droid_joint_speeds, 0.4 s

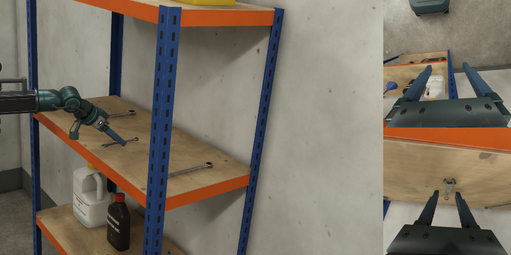R joints 12 138 166 12 -44 -17, 916 -313 1112, 73 0 -68, 0 100 -1, 42. L joints 0 100 100 0 -90 0, 651 170 1036, 0 0 -100, 0 100 0, 80. Torso joints 786. Camera 169 -1562 1702, 61 72 -34, 78 -62 9

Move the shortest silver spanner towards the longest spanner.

[0.00, -0.009, -0.010, 0.04, 0.11, -0.04, 0.47, 0.00, -0.001, -0.001, 0.00, 0.00, 0.00, 0.00, 0.000]
